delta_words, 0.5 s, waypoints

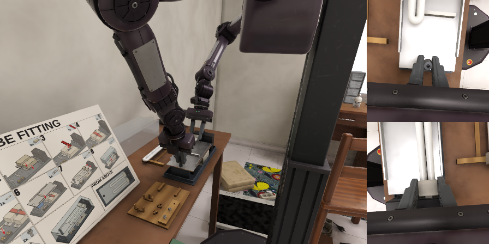R 62 379 840, -17 90 -40, -92 0 40, 31. L -1 380 639, 15 93 35, 91 0 -41, 12. Base. Camera 454, 1 35 94, 100 -2 0

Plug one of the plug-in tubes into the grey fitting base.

R right 3 away 8 tipaway 1 close 10 L left 3 near 5 tipaway 0 close 12 B500500500
